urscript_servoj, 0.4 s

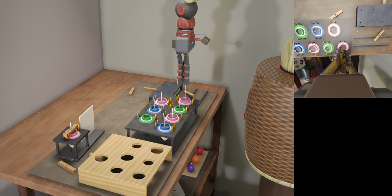R joints 12 8 46 103 -1 24 -12, 459 -92 178, -2 0 -100, 0 -100 0, 1. Torso joints 419. Base. Camera 89 1158 687, 36 -84 -41, -92 -39 0
servoj([0.2119, 0.1440, 0.7984, 1.7927, -0.0115, 0.4180, -0.2030])
rq_move(254)
set_torso([0.419])
set_base([0.000, 0.000, 0.0000])

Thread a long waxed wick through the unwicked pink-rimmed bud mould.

servoj([0.2162, 0.2157, 0.8401, 1.7550, 0.0009, 0.3375, -0.2178])
rq_move(255)
set_base([0.000, 0.000, -0.0001])
